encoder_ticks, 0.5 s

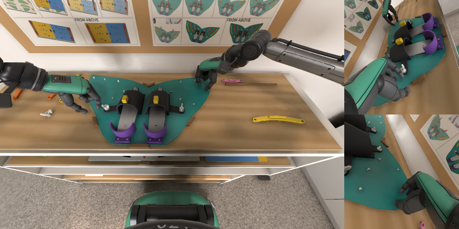R joints 91 54 -83 104 79 -52 6, 563 -127 31, 0 0 -100, 72 70 0, 9, tips 15 30 124, 15 64 125, 6 44 74, -10 41 66, -21 39 60. L joints 66 90 -58 120 110 -55 -39, 436 276 47, 0 0 -100, -48 88 0, 17, tips 15 -23 125, 17 -66 124, 7 -43 74, -10 -40 66, -21 -39 60. Torso joints 175. Base. Head 0 43. Camera 171 0 386, 57 0 -82, 0 -100 0
3084,2665,1104,3229,2949,1451,2121,9,15,30,124,15,64,125,6,44,74,-10,41,66,-21,39,60,2798,3070,1391,3411,3300,1417,1607,17,15,-23,125,17,-66,124,7,-43,74,-10,-40,66,-21,-39,60,175,0,0,2048,2048,2536

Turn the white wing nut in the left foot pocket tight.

3079,2664,1100,3225,2949,1454,2117,10,14,29,124,15,65,125,6,44,74,-10,41,66,-21,39,59,2806,3008,1400,3409,3239,1401,1679,19,16,-23,124,14,-71,125,7,-43,74,-10,-40,66,-21,-39,59,174,0,0,2048,2048,2534
